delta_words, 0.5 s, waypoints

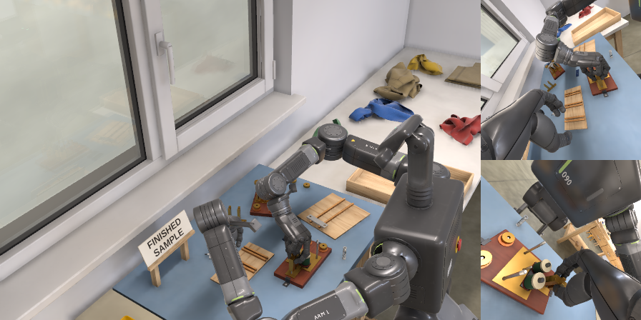R 121 1091 1149, -14 96 -23, 80 -3 -60, 9, tips 14 34 124, 24 57 125, 7 58 125, -10 43 56, -22 42 51. L -56 976 1064, 0 100 0, -25 0 -97, 37, tips 15 -20 124, 23 -73 125, 6 -73 126, -10 -41 66, -21 -39 59. Base. Camera 1167, -2 54 84, 100 4 0

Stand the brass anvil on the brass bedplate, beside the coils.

R right 1 down 13 tipaway 0 close 9t503519493i498490496m499490495r500500500l500500500 L right 0 close 1t500500500i500500500m500500500r500500500l500500500 B500500500
